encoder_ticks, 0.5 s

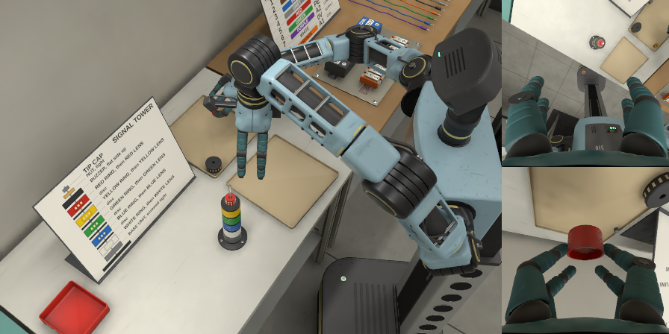R joints 49 59 -52 98 -135 62 132, 619 -343 146, 64 -6 -76, 9 100 0, 44, tips 19 -30 131, 19 31 131, -19 23 130, -19 -22 130. L joints 151 6 -134 55 -26 106 -57, 469 99 516, 0 0 -100, 0 -100 0, 112, tips 19 66 131, 19 -66 131, -19 -66 131, -19 66 131. Torso joints 709. Base. Camera 421 740 1331, 5 -58 -81, -100 -9 0
2603,2725,1459,3161,512,2753,3547,44,19,-30,131,19,31,131,-19,23,130,-19,-22,130,3766,2119,526,2674,1756,3257,1401,112,19,66,131,19,-66,131,-19,-66,131,-19,66,131,709,0,0,2048

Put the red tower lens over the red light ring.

2702,2656,1477,3255,753,2815,3219,30,19,-25,130,19,23,130,-19,23,130,-19,-23,130,3765,2119,526,2673,1756,3256,1401,112,19,66,131,19,-66,131,-19,-66,131,-19,66,131,709,0,0,2048
